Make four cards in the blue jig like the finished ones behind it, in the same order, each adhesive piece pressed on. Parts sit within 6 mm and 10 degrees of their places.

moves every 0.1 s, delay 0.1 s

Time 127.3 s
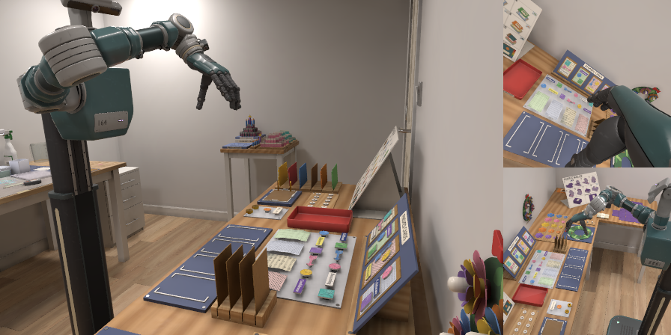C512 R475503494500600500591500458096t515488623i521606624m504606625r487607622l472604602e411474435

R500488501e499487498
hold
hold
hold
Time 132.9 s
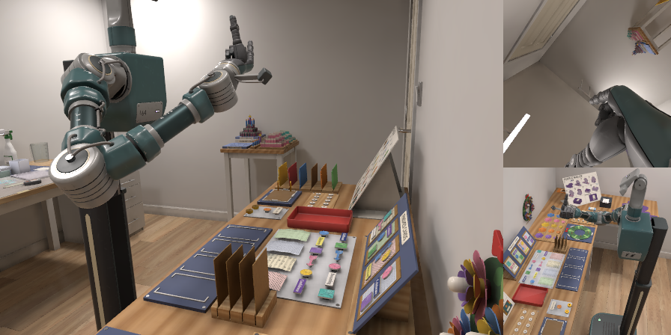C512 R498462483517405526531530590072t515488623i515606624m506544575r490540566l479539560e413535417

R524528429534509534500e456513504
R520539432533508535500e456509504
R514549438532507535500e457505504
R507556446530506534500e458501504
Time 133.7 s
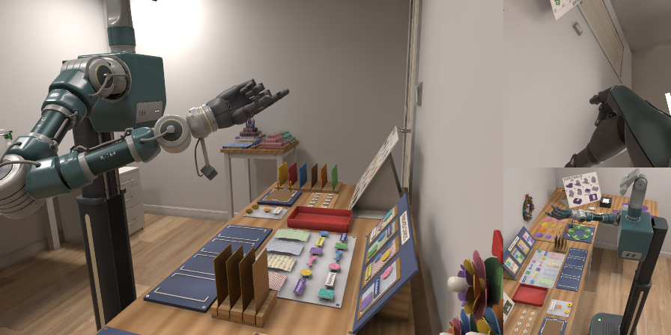C512 R509507434588477458540487591072t515488623i515606624m506544575r490540566l479539560e378536418

R481563483521502530500e470490503
R478562483516502528500e474492505
R476559483510502526500e478496506
R474557483505500523500e480497507
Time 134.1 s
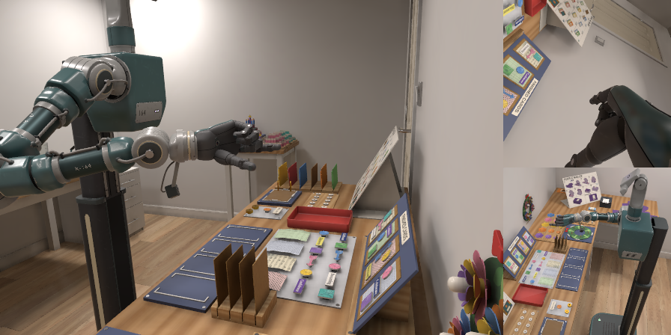C512 R500536425586526456548486587072t515488623i515606624m506544575r490540566l479539560e367533419

R472553485503498521500e483498508
R471548487502497519500e484499509
R471541490501496516500e486500508
R473534494501495512500e487500507
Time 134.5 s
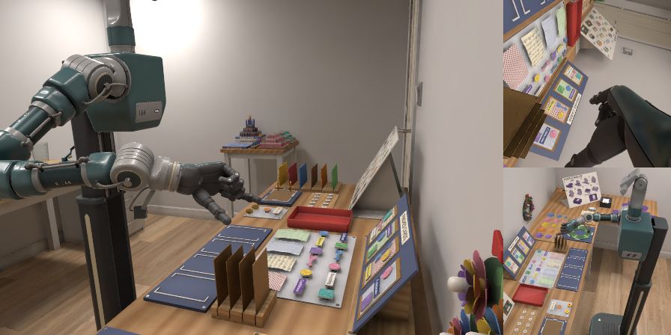C512 R488559419578550461546498589072t515488623i515606624m506544575r490540566l479539560e360533423

R475527497502494509500e489500507
R477522498502494507500
R481517499502495506500
R484513500502496504500
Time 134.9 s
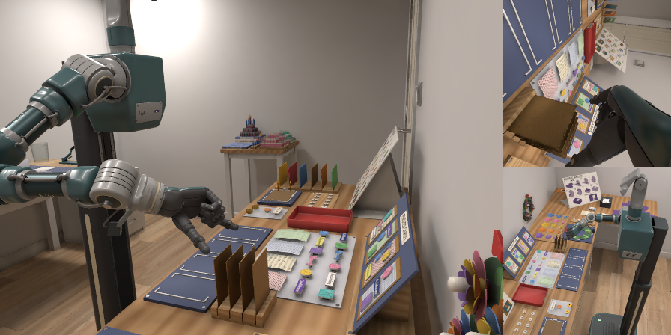C512 R478569417575559469538500593072t515488623i515606624m506544575r490540566l479539560e355532425

R488508501501497503500
R491506502501497502500
R495503501
hold
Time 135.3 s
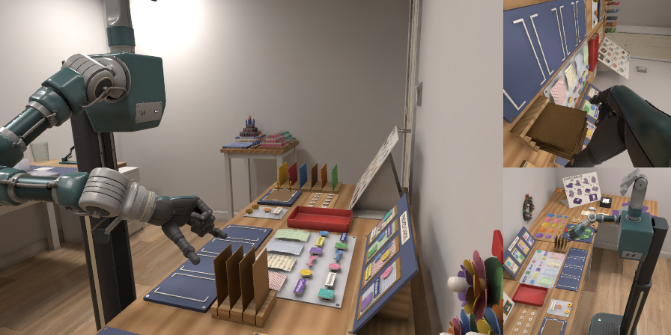C512 R473572417574562474534499594072t515488623i515606624m506544575r490540566l479539560e354533427

hold
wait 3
R500498502
hold
R500499502
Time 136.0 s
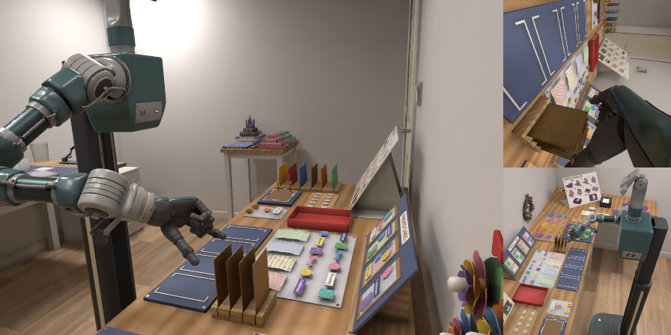C512 R473572417574562474534499594072t515488623i515606624m506544575r490540566l479539560e354532426

hold
hold
R508507500500500501500t500502501i500498501
R516513499t500505501i500496501
R522513496500500501500t500505501i500495501
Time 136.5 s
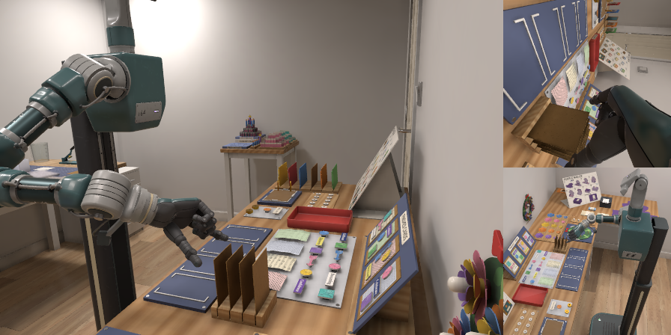C512 R477575417574562474534500594068t515489623i515602625m506544575r490540566l479539560e357534425

R521509494t500505502i500497501r500500499l500500499
R513505495t500507502i500497501m501500497r500500497l501500497
Rt500503500i500500499m501500500r500499500l501500500
R499501502t500506499i500494499m500500501r500500501l500500501
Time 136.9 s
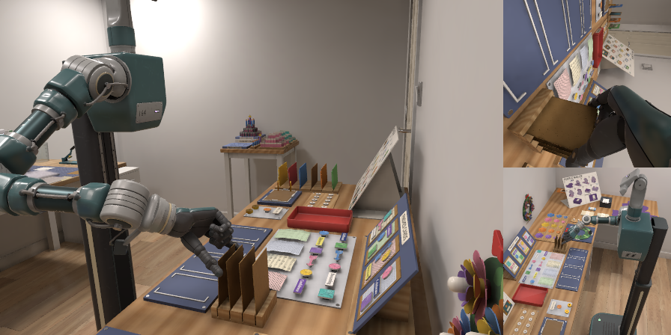C512 R483578415573563474534500594057t515498625i515595627m507544574r490540565l479539559e363536424

Rt500507499i500503499
Rt500509499i500508498
Rt500501500i500503499
Rt500502501i500491501m500500498r500500499l501501499
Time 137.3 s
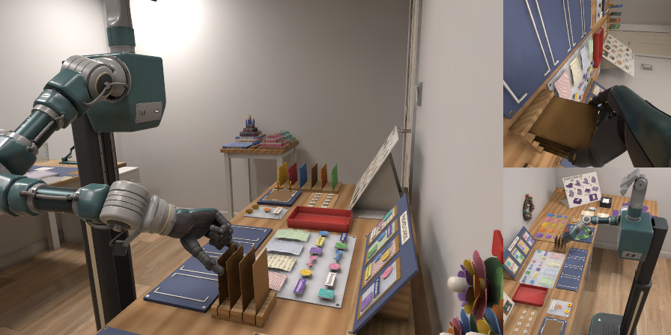C512 R483578415573563474534500594051t515505624i515600625m506544575r490540566l478539560e363536424

Rt500502500i500498500m500500499r499500500l501500500
Ri500500499
Rt500501500i500498500
Rt500502500i500492501m500500497r501500497l500500498
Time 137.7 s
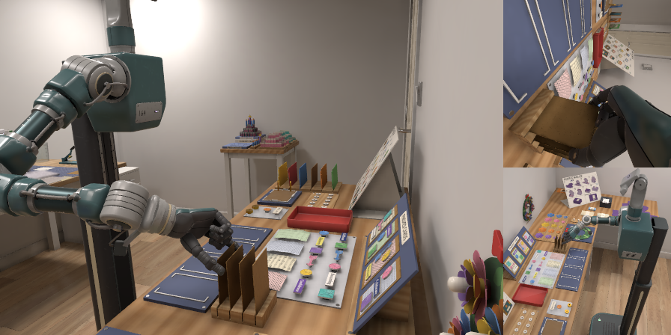C512 R483578415573563474534500594049t516506625i515596625m506544573r489540566l479539560e363536424

Ri500494501
Rt500507500i500494501m500500497r500500497l501500497
Rm500500497r500500497l501501497
Rm500500497r500500497
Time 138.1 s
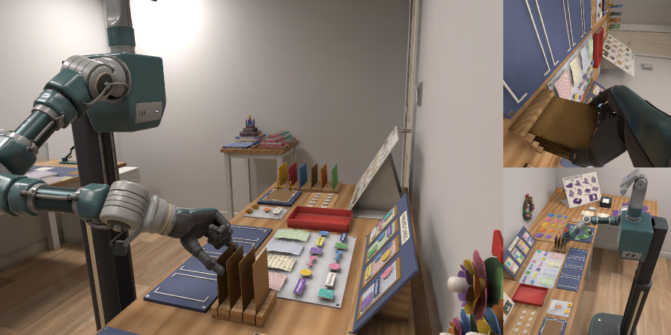C512 R483578415573563474534500594047t515506624i515593626m506544569r490540562l479539556e363536424

Rm500500497r500500497l500500498
R500498501m500500497r500501498l500500498
R500495501
R500485501
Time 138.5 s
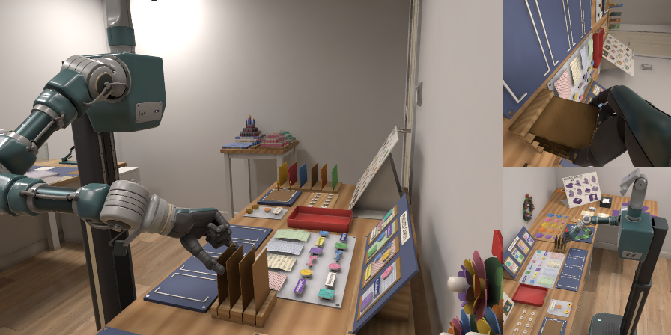C512 R483577415573563474534500594047t515506624i515593626m506544566r490541559l479540554e363536423

R500476504500501501500r499501499l500501499e496484489
R502475515502501504500
R504481528503500508500
R507491541505499512500
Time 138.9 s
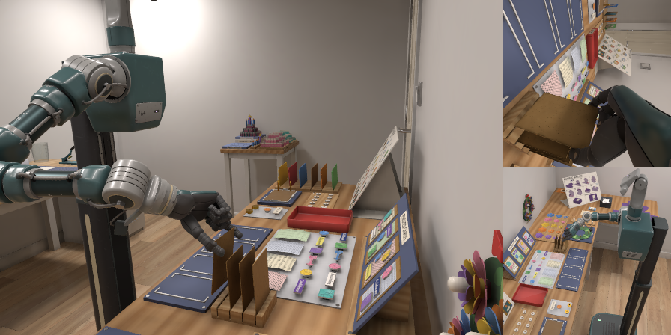C512 R483569421569568474535500594046t515508624i515592626m506544565r490542558l478541553e364528417

R509499549507499515500
R509502552508500516500
R509502553508501517500e533516498
R509503553507500517500
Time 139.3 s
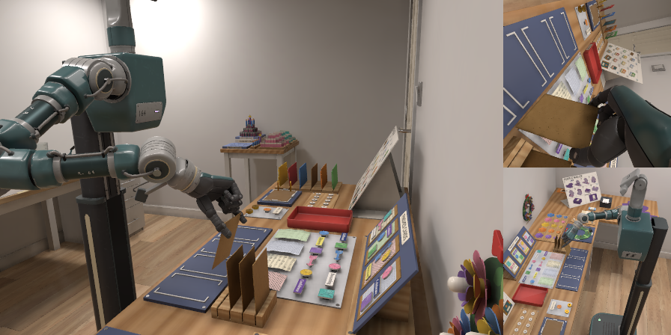C512 R486570445547586482535500594046t515508624i515592626m506544565r490542558l478541553e376528413

R509505553507500517500
R509508551508500517500
R510511549508500517500
R511514547508500517500
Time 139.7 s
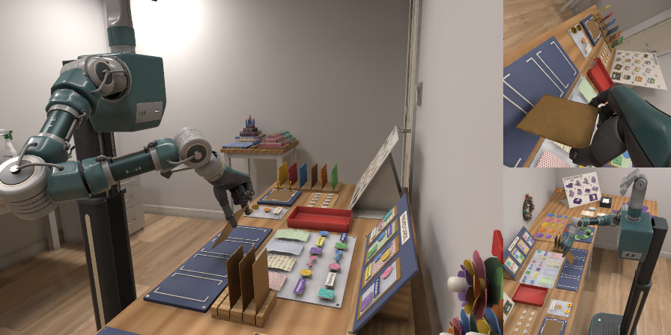C512 R488574464527596489534501594046t515508624i515592626m506544565r490542558l478541553e395540419

R512515546508500517500
R512516546508500517500
R511517545507500516500
R511517545507500516500e537516530
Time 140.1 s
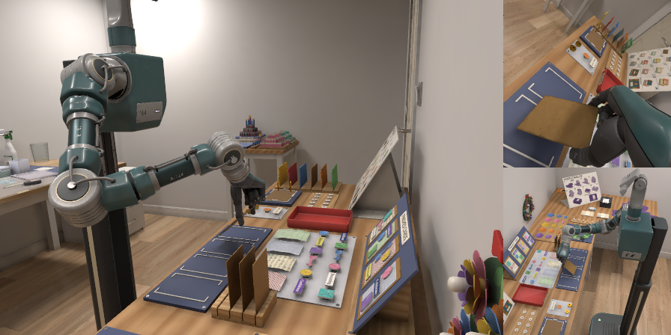C512 R491581484501600499534501594046t515508624i515592626m506544565r490542558l478541553e413548429

R511516544507500516500
R509514537506500513500
R506510527504500510500
R503505515502500505500
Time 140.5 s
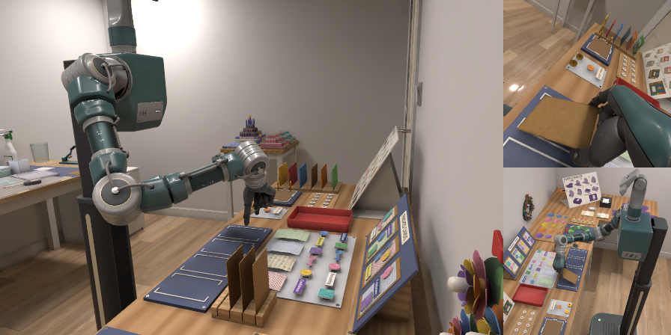C512 R494587500480598506534501594046t515508624i515592626m506544565r490542558l478541553e425552441

hold
hold
hold
hold
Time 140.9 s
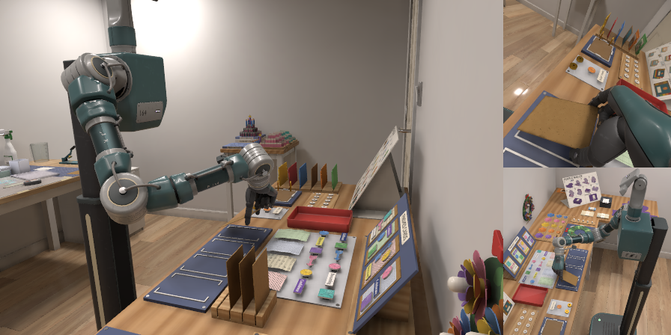C512 R494587501479598507534501594046t515508624i515592626m506544565r490542558l478541553e425553442

R501507499501498500500
R503513497501497500500
R502513498
R501510500
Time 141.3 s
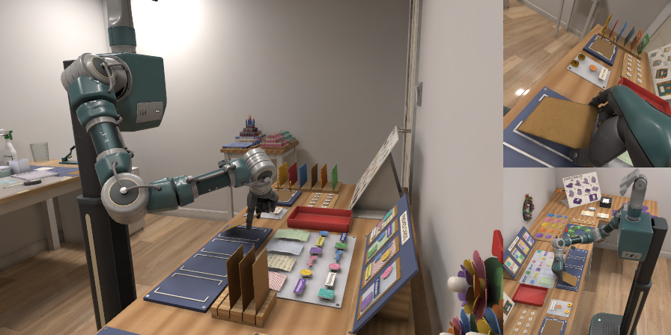C512 R495591500479597507531500595046t515508624i515592626m506544565r490542558l478541553e426553443

R500508502500500499500
R500506503501500499500
R499507502503500499500
R499509500504500498500
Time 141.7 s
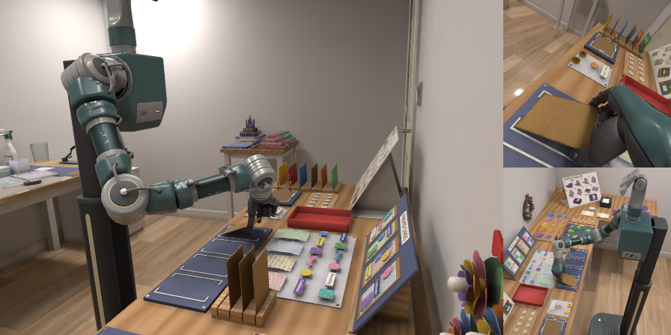C512 R495595501480597510531497595046t515508624i515592626m506544565r490542558l478541553e425554444

R499509499503500498500
R499508500t500503500i500496500
Rt500501500i500499500
R499503501t500501500i501500500
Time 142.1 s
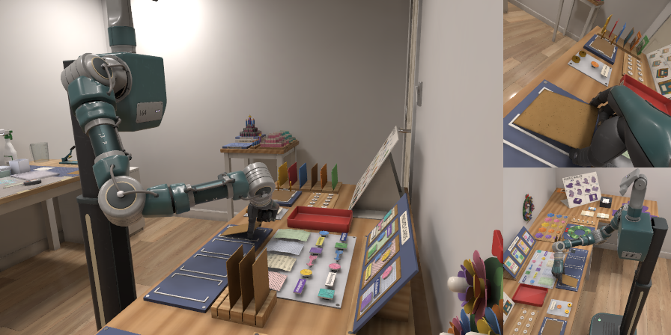C512 R495597500481597512531494595046t515507624i515592626m506544565r490542558l478541553e424554444

Rt500501500i500500501
Ri500499500
Rt500499500i500499500
Rt499495500i500503500
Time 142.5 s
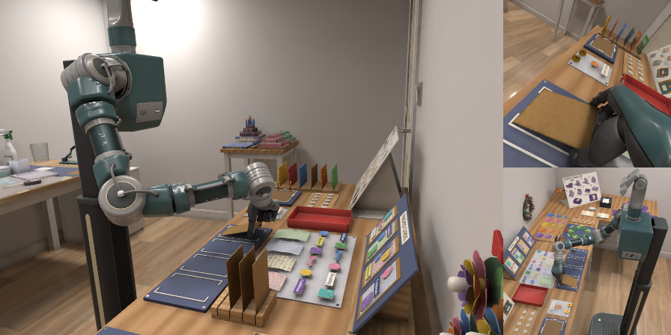C512 R496597500481597512531494595046t516507624i515594626m506544565r490542558l478541553e424554444

Rt499488500i500507499m500500503r500500502l500500502
Rt499485500i500507499m500500506r500498503l500500503
Rt499487499i500503499m500500506r501497504l500500503
Rt500497500i500499501m500500505r500498503
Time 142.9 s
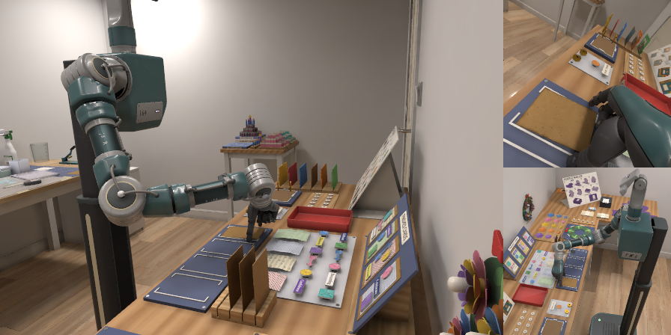C512 R495598500481597512531494595064t515494624i515601625m506544571r490540562l478541556e423555444

Rt500501500i500497500r500500502l500500502
Ri500497500m500500502r500500502
Rt500502500r500500502
Rr500501502l501499502
R499499500
R497496494497500501500r500501501
